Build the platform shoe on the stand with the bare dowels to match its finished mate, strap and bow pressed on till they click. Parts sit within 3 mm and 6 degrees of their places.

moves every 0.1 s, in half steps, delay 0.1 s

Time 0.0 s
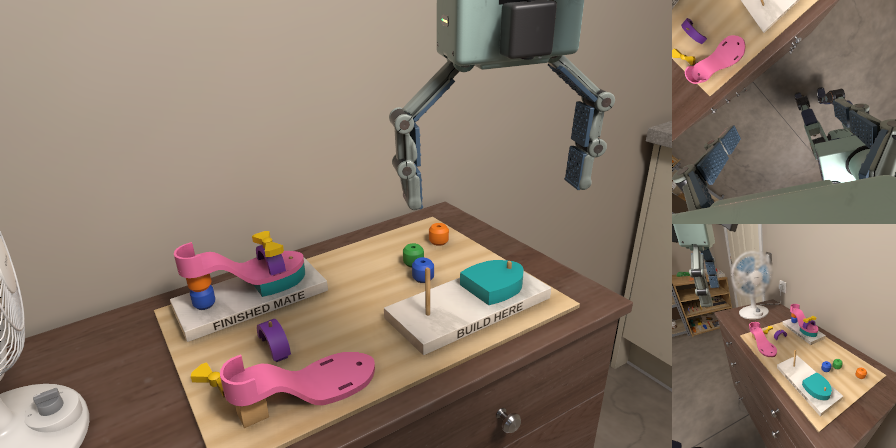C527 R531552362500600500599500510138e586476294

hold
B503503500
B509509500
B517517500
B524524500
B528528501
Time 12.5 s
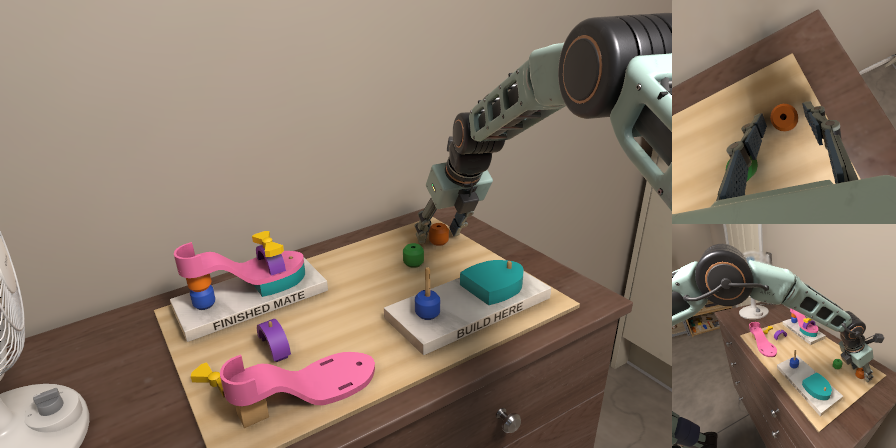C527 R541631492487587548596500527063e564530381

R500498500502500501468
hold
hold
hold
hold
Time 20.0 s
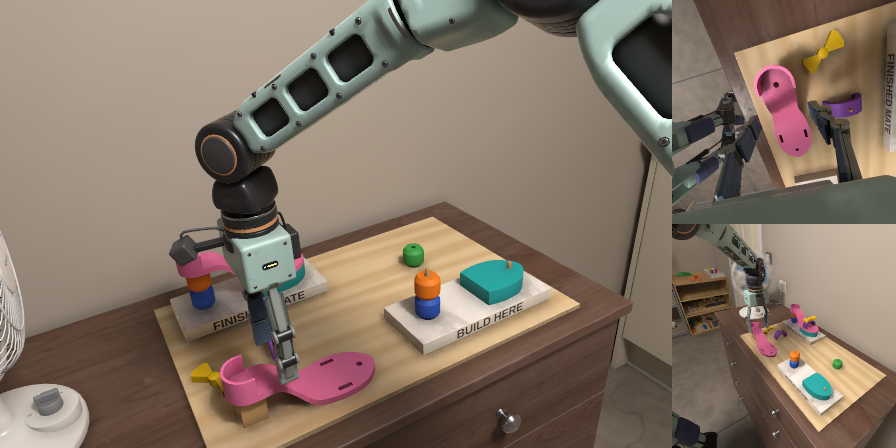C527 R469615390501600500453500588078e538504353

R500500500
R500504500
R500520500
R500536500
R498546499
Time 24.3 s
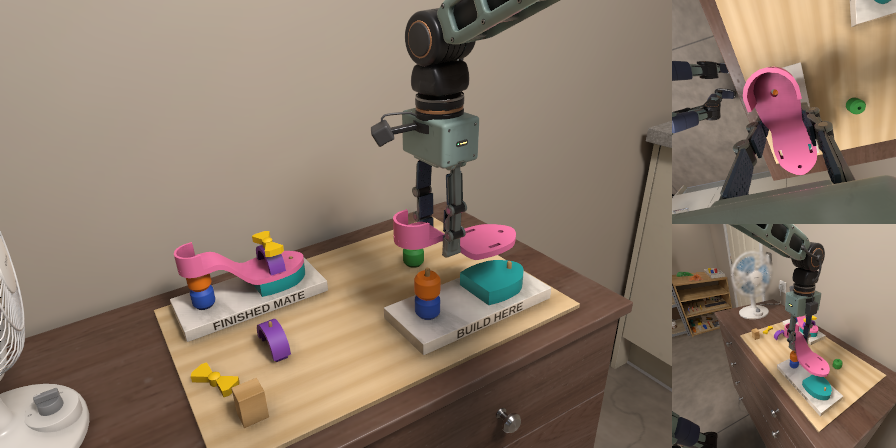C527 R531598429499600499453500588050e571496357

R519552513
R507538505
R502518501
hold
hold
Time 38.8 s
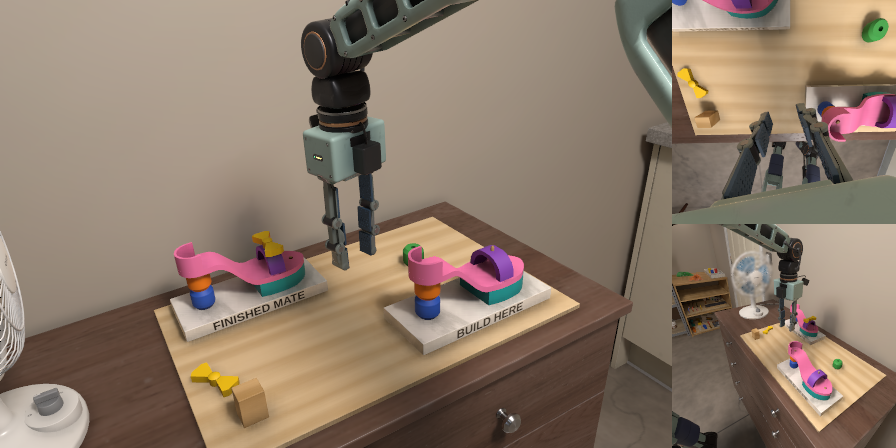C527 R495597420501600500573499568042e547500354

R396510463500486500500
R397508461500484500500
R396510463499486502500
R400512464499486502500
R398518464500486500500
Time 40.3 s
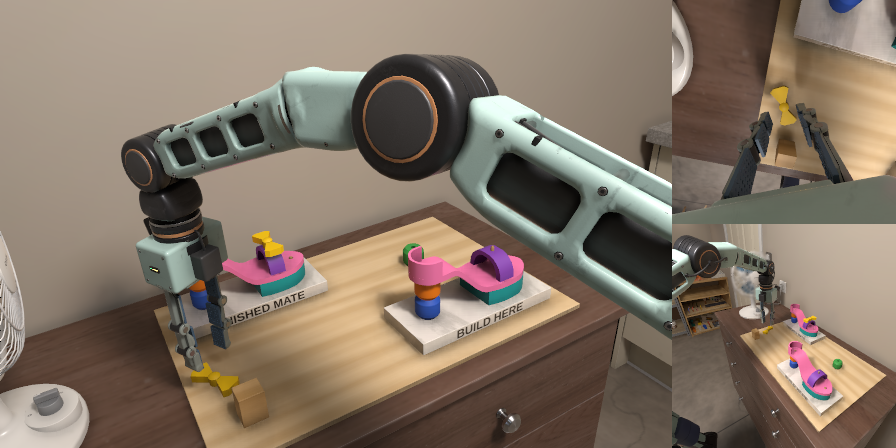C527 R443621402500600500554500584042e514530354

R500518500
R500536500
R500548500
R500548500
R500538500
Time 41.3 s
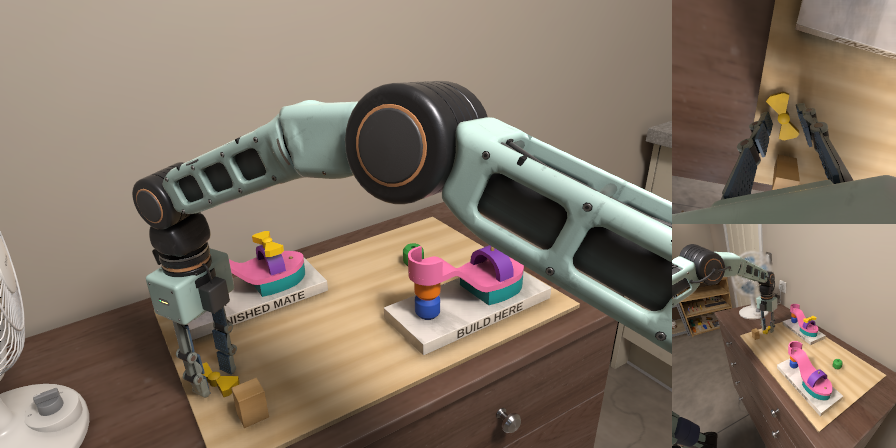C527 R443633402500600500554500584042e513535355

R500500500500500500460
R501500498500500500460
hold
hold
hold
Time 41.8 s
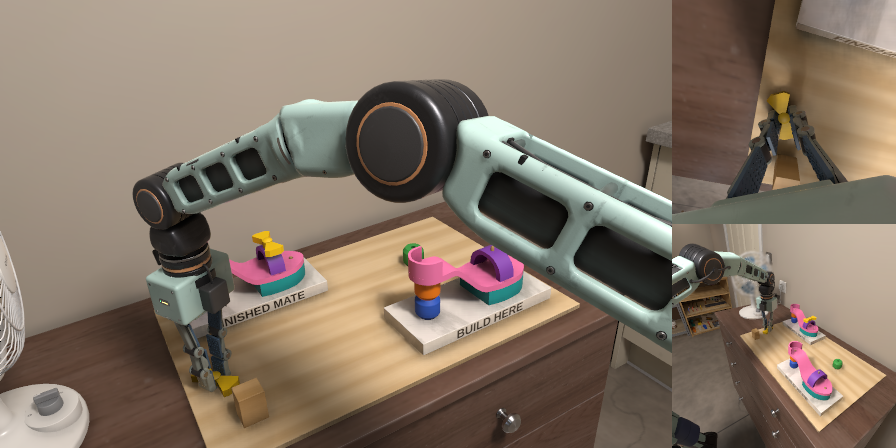C527 R443633402500600500554500584018e513535355

hold
hold
R499476502
R501448503
R511422504
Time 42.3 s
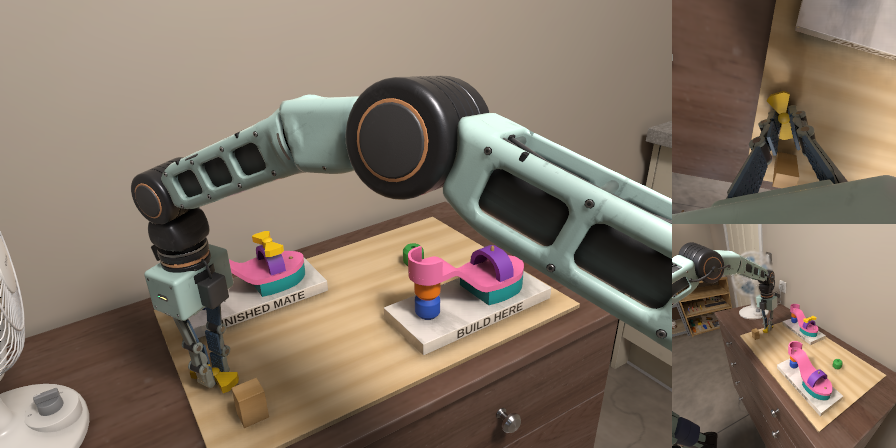C527 R443629402500600500554500584017e513534355

R523410506500504500500
R541412515500508500500
R560424521499508497500
R577442527498510499500
R589460532498512499500
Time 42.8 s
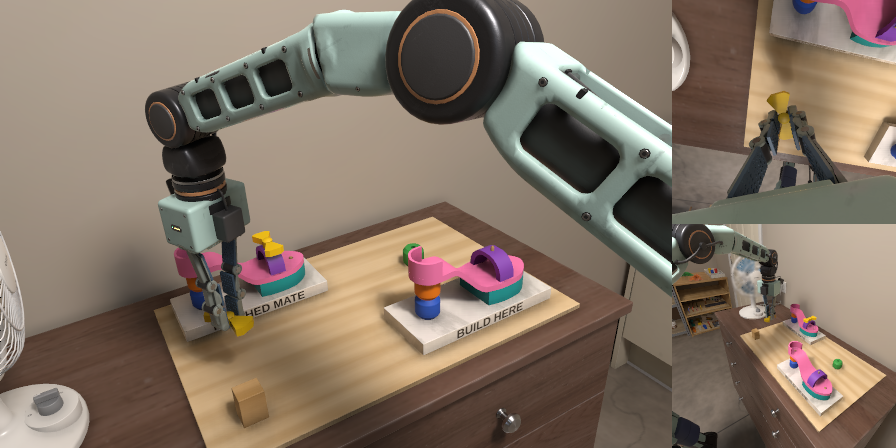C527 R454607406500600501559500581017e521519354

R596472534500512500500
R598480535501514498500
R596484534499514497500
R598484535499514497500
R597484537500514500500
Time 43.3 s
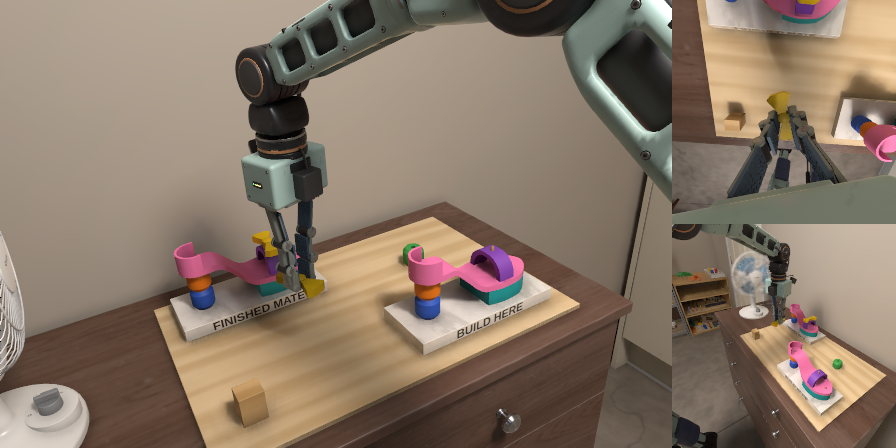C527 R480601415500600500569500573017e537506354

R596484534500514500500
R596484534499514497500
R597482537501516498500
R598482535500514500500
R596484534500514500500
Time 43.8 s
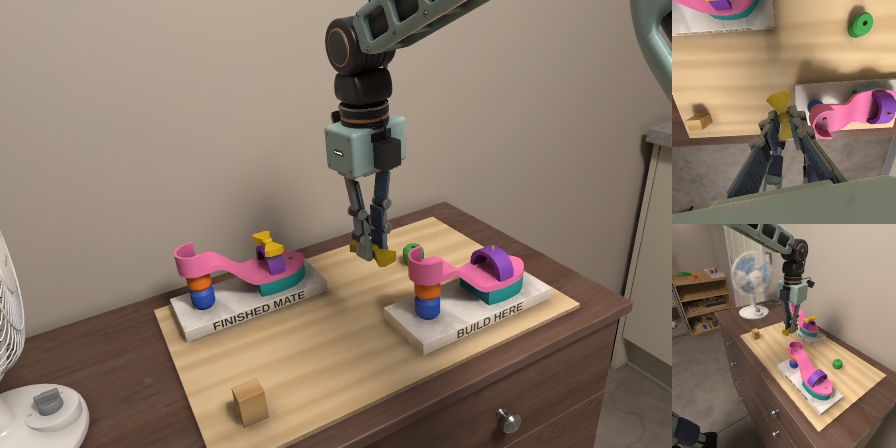C527 R507596425500600501578500562017e550499354

R595484536501514498500
R598484535499514497500
R598486535498512499500
R597488537500512500500
R595502536501512498500
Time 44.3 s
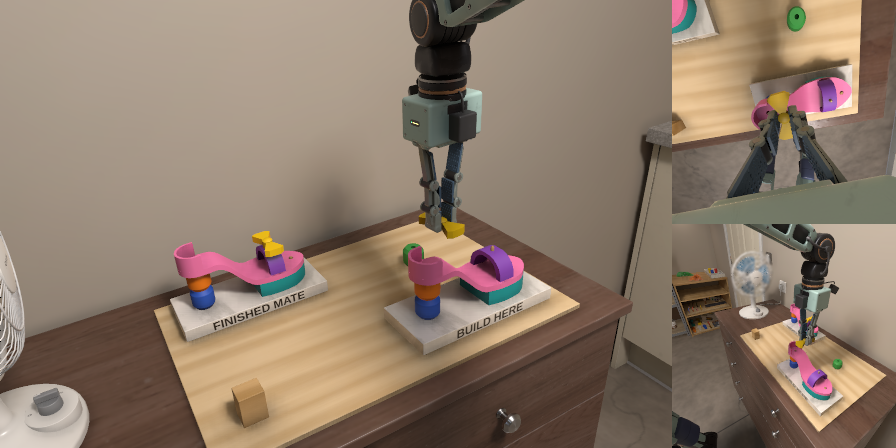C527 R534592434500600500585500552017e561496355

R590518532501510498500
R572540525500506500500
R547554517500504500500
R523552508
R508538503
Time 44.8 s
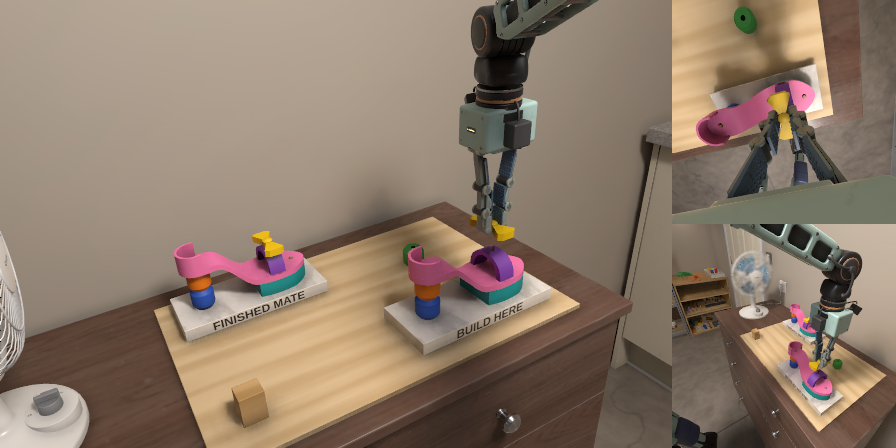C527 R553601441500600499589500546017e569499360

R502518501
R500504500502500501500
hold
hold
hold
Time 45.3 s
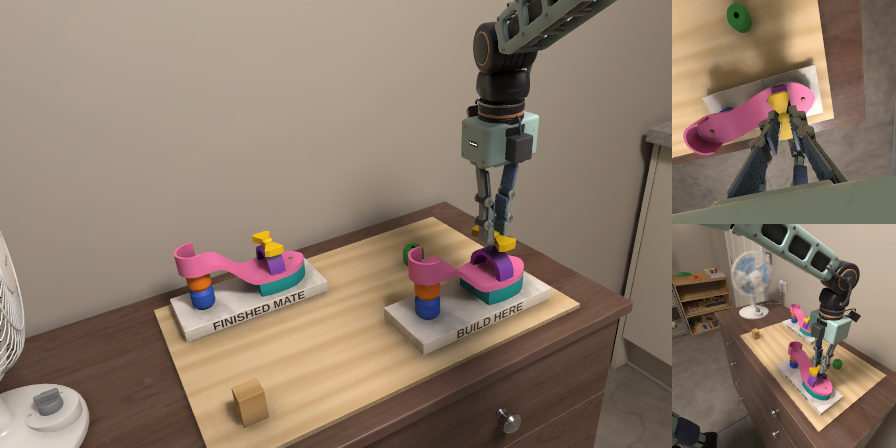C527 R554604441500600501589500546017e569500361

R500506500
R500510500
R500512500
R500510500
R500510500
R500510500
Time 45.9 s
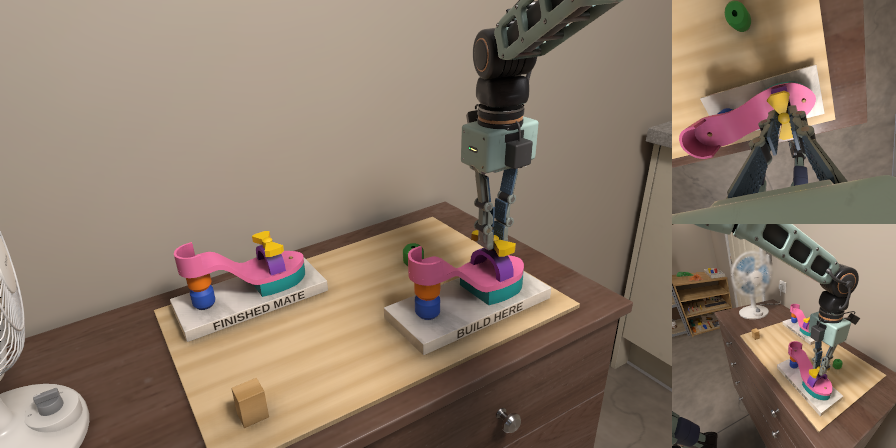C527 R554606441500600500589500546017e569501362

R500510500
R500508500
R500508500
R500510500
R500514500
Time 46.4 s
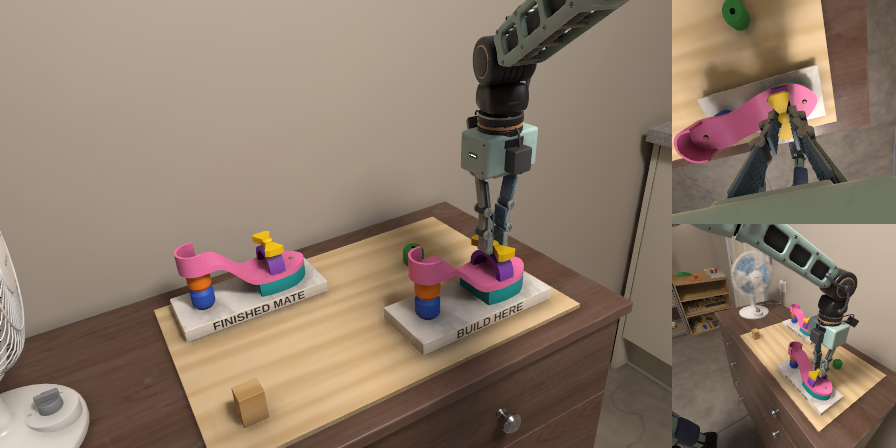C527 R554608441500600501589500546017e569502362

R500516500
R500520500
R500526500
R499502502
hold
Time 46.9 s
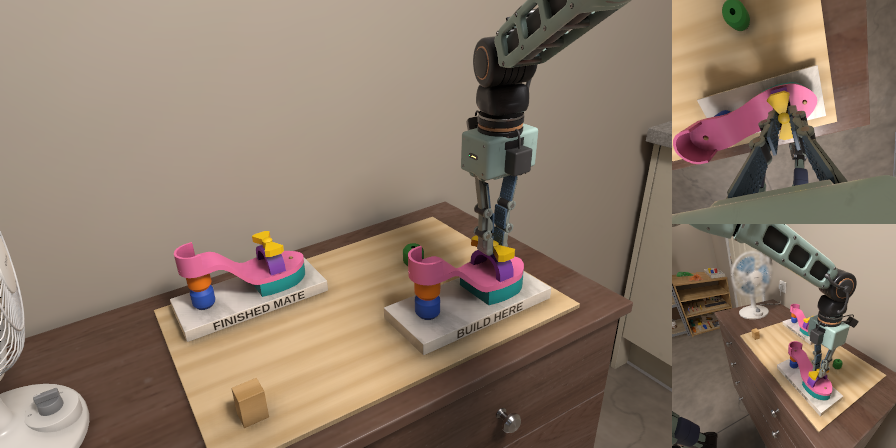C527 R554609441500600501589500546017e569502363

hold
hold
hold
hold
R500502500500500500521
hold
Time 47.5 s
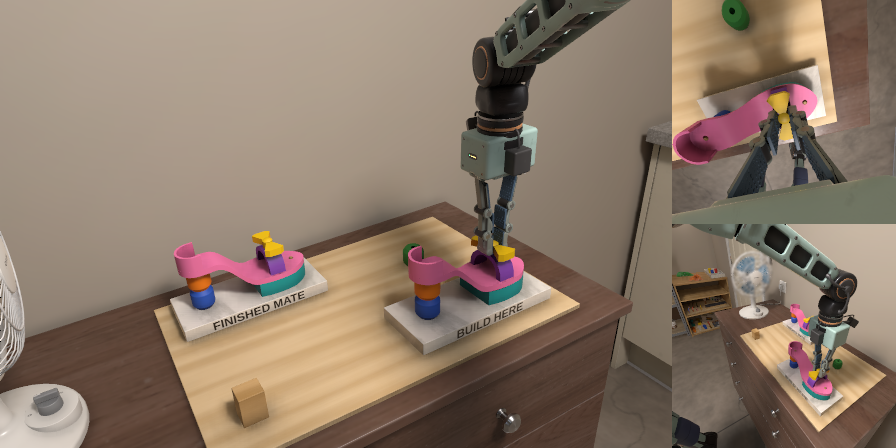C527 R554609441500600501589500546017e569502363

hold
hold
hold
hold
R501498498
R501484498
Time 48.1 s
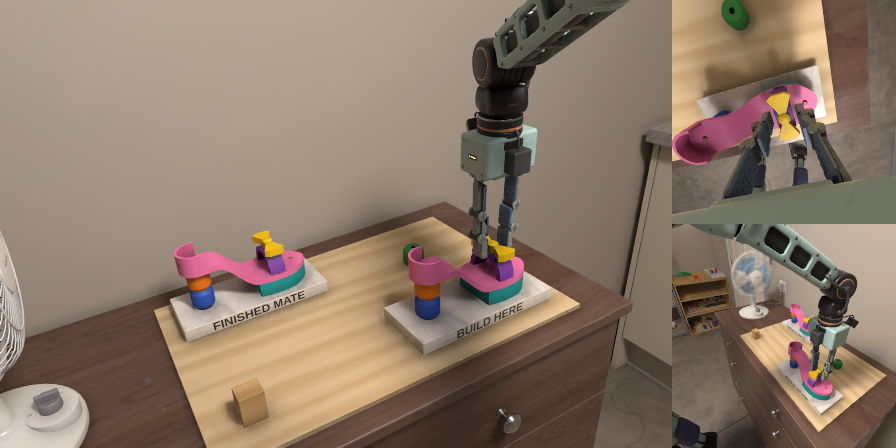C527 R554609441500600500589500546038e569502363

R500464500500500500540
R502440494500500500540
R507422486500500500540
R512420477500500500533
R517428470
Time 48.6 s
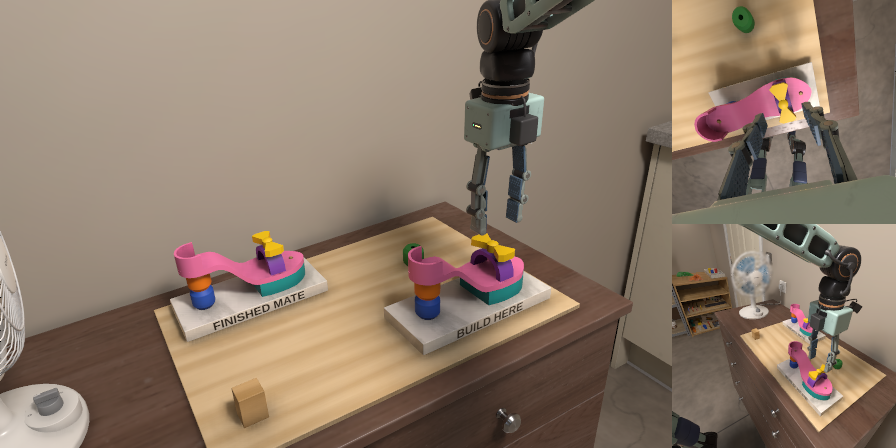C527 R555594439500600501589500546066e569497358

R514450471
R512466479
R507482487
hold
hold
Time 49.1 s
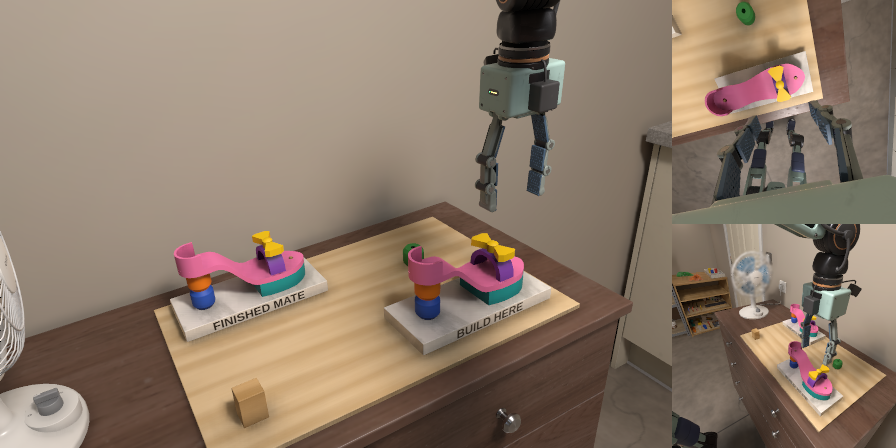C527 R558584433500600501589500546080e571491349

hold
hold
hold
hold
hold
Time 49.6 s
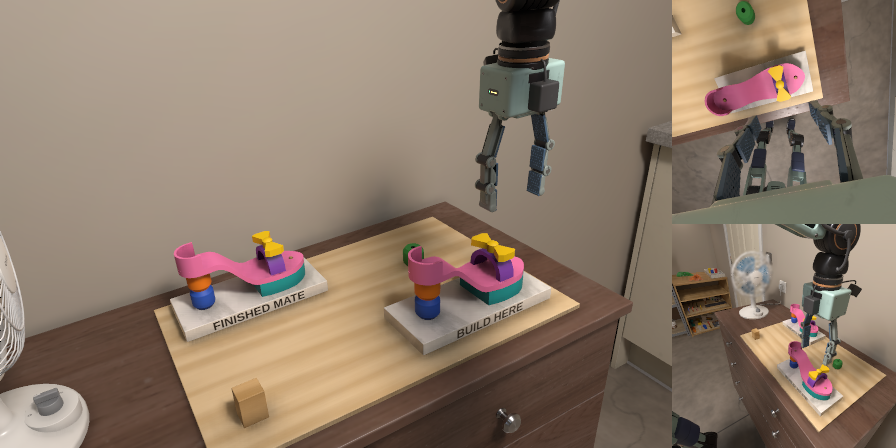C527 R558584433500600500589500546080e571491349

hold
hold
hold
hold
hold
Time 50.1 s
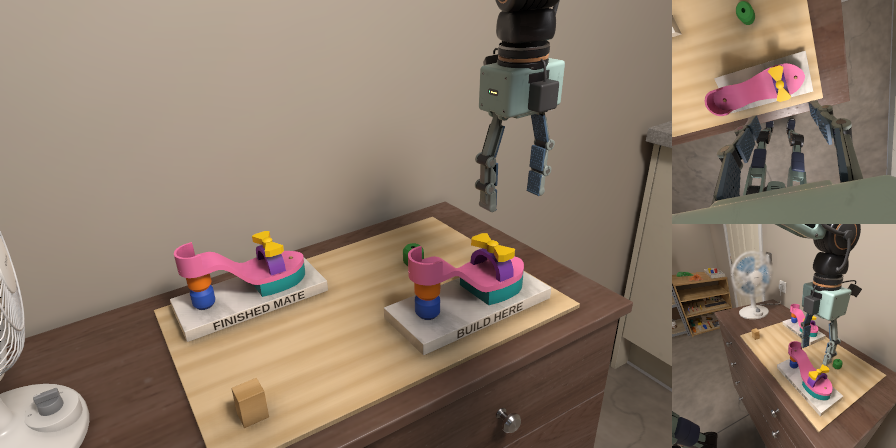C527 R558584433500600500589500546080e571491349

done
